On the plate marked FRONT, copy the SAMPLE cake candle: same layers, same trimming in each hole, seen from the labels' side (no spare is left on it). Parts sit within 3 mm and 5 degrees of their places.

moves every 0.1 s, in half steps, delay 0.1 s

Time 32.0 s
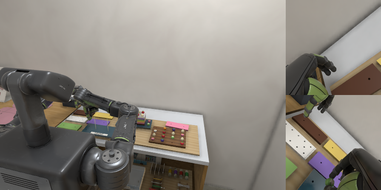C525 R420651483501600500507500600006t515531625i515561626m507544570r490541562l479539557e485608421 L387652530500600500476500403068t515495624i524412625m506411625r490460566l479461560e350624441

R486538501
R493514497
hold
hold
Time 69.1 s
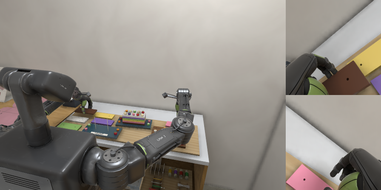C525 R561649491500600500523500597013t515527624i515566625m507544574r490540566l478539559e541609393 L405655515500600501475501403052t515488624i524420625m507420625r490459557l478459552e350632438

L563452418498500502500e512490508
L563454418
L564452420t503472495r499499499l500499499
L563452418
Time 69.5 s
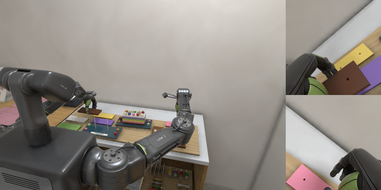C525 R561649491500600500523500597013t515527624i515566625m507544574r490540566l478539559e541609393 L417647499499600501475500403052t515488624i524420625m507420625r490459557l478459552e351631439

L563456418
L563464418
L562478420e544480514
L555490428500502502500e528464514
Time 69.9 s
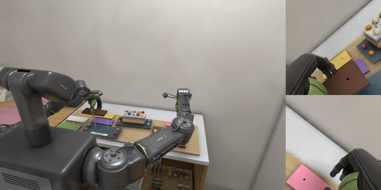C525 R561649491500600500523500597013t515527624i515566625m507544574r490540566l478539559e541609393 L433638480500600500475500403052t515488625i524420625m507420625r490458556l478458551e362628443

L539498446e513464511
L521504466e506472507
L507504486e498486502
hold
